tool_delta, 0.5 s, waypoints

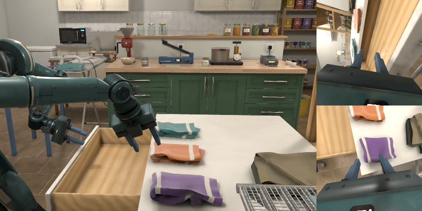R -33 336 763, 32 86 39, 94 -34 -4, 55. L -323 478 1143, 93 36 -5, -36 93 2, 33. Base. Camera 1312, 0 28 96, 100 0 0

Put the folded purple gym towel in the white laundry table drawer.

R487488531 L587415614457506493500 B500500500
